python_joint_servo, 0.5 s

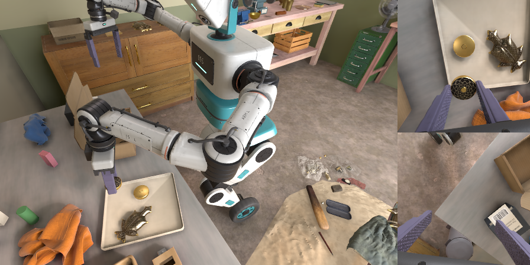R joints 121 58 -97 90 -75 106 -96, 467 -348 980, 6 1 -100, 77 64 5, 128. L joints 88 43 -80 88 84 -92 37, 551 238 828, 13 -2 -99, 13 99 0, 50. Torso joints 219. Base. Camera 444 688 1374, -28 -68 -67, -92 39 -1
right.servo_j([2.104, 1.009, -1.686, 1.568, -1.302, 1.851, -1.677])
right.gripper.move(0.128)
left.servo_j([1.541, 0.746, -1.397, 1.529, 1.463, -1.612, 0.645])
left.gripper.move(0.050)
torso.move(0.219)
base.move(0.000, 0.000, 0.000)

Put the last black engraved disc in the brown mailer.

right.servo_j([2.103, 1.010, -1.687, 1.569, -1.302, 1.850, -1.676])
left.servo_j([1.628, 0.504, -1.395, 1.439, 1.497, -1.682, 0.799])
left.gripper.move(0.046)
